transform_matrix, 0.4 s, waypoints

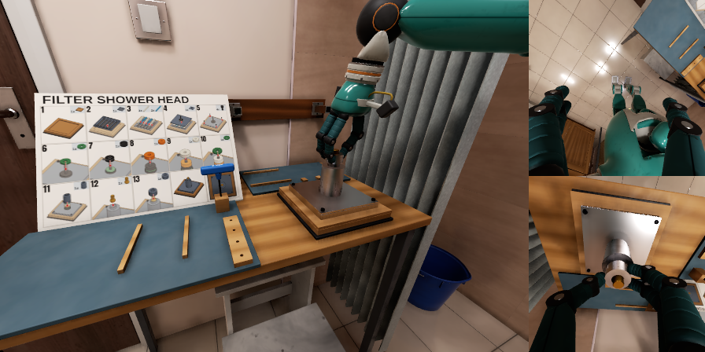R 297 -501 139, 20 -9 -98, 39 92 0, 27, tips 0 -22 146, 12 22 147, -12 22 146. L 342 184 389, 0 -7 -100, 4 -100 7, 126, tips 0 75 145, 12 -74 147, -12 -74 147. Base. Head -52 22. Camera 165 -73 251, 58 -73 -37, -78 -62 0
right matrix: -0.900 0.388 0.197 0.297 0.378 0.922 -0.085 -0.501 -0.215 -0.002 -0.977 0.139; gripper: 0.027; thumb: 0.000 -0.022 0.146; index: 0.012 0.022 0.147; middle: -0.012 0.022 0.146
left matrix: 0.999 0.043 -0.002 0.342 0.043 -0.996 -0.073 0.184 -0.005 0.073 -0.997 0.389; gripper: 0.126; thumb: 0.000 0.075 0.145; index: 0.012 -0.074 0.147; middle: -0.012 -0.074 0.147
base: 0.000 0.000 0.000
head: -0.900 0.383

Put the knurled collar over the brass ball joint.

right matrix: -0.949 0.233 0.212 0.297 0.227 0.972 -0.055 -0.501 -0.219 -0.004 -0.976 0.136; gripper: 0.012; thumb: 0.000 -0.011 0.142; index: 0.012 0.013 0.144; middle: -0.012 0.015 0.144
left matrix: 0.999 0.043 -0.002 0.342 0.043 -0.996 -0.073 0.184 -0.005 0.072 -0.997 0.389
